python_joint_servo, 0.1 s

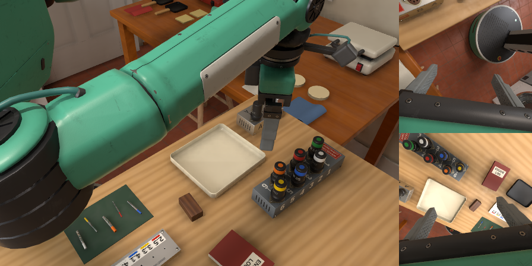R joints 101 25 -89 78 -81 97 -126, 671 -114 272, 0 0 -100, 0 -100 0, 110. L joints 64 54 -56 98 98 -105 -35, 549 309 146, -25 -25 -94, -94 -18 30, 100. Torso joints 599. Camera 621 -557 650, -11 72 -69, 99 14 -1
right.servo_j([1.768, 0.433, -1.558, 1.364, -1.417, 1.700, -2.199])
right.gripper.move(0.110)
left.servo_j([1.122, 0.943, -0.986, 1.702, 1.702, -1.840, -0.604])
left.gripper.move(0.100)
torso.move(0.599)

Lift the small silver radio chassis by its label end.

right.servo_j([1.767, 0.434, -1.558, 1.365, -1.418, 1.699, -2.199])
left.servo_j([1.196, 0.824, -1.050, 1.502, 1.745, -1.835, -0.996])
